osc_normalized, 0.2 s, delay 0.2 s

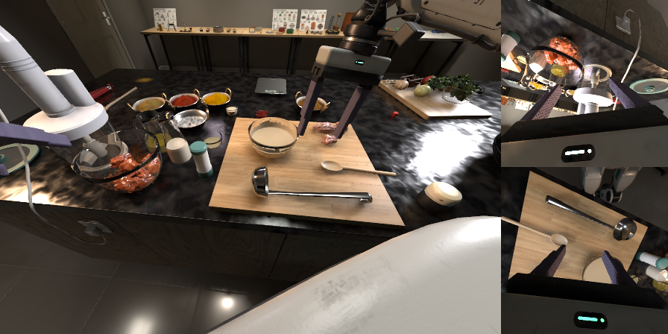R 404 -324 156, -8 19 -98, 29 94 16, 91. L 525 280 179, 67 -19 -72, 0 97 -26, 119. Base. Head -22 47. Camera 144 -30 401, 63 -26 -73, -38 -93 0

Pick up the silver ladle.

[-0.093, 0.062, 0.005, 0.223, 0.137, -0.357, 0.18, 0.014, -0.014, -0.063, 0.001, 0.000, -0.007, 0.26, 0.000, 0.000, 0.000, 0.000, 0.000]
